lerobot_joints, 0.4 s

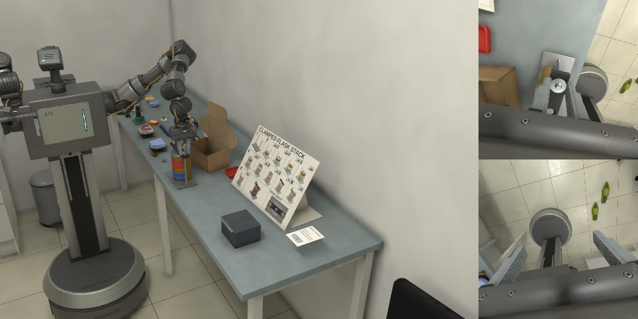R joints 142 31 -89 126 -84 53 -171, 342 -182 351, 0 0 -100, 0 -100 0, 110. L joints -27 133 20 119 -59 26 -35, 425 435 178, 0 0 -100, 1 -100 0, 25. Torso joints 699. Base. Camera 2082 -125 1039, -79 40 -46, 45 89 -1
{"right_j1.pos": 142.4, "right_j2.pos": 30.5, "right_j3.pos": -88.9, "right_j4.pos": 125.7, "right_j5.pos": -83.9, "right_j6.pos": 52.7, "right_j7.pos": -171.3, "right_grip.pos": 100, "left_j1.pos": -26.6, "left_j2.pos": 133.0, "left_j3.pos": 20.4, "left_j4.pos": 118.8, "left_j5.pos": -58.9, "left_j6.pos": 26.2, "left_j7.pos": -35.2, "left_grip.pos": 22, "t1.pos": 698.9, "forward.pos": 0.0, "left.pos": 0.0, "turn_left.pos": 0.0}

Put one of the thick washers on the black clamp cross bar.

{"right_j1.pos": 142.5, "right_j2.pos": 30.5, "right_j3.pos": -88.9, "right_j4.pos": 125.6, "right_j5.pos": -84.0, "right_j6.pos": 52.7, "right_j7.pos": -171.3, "right_grip.pos": 100, "left_j1.pos": -26.9, "left_j2.pos": 133.0, "left_j3.pos": 20.3, "left_j4.pos": 118.9, "left_j5.pos": -58.6, "left_j6.pos": 25.9, "left_j7.pos": -35.1, "left_grip.pos": 9, "t1.pos": 698.8, "forward.pos": -0.2, "left.pos": 0.0, "turn_left.pos": 0.0}
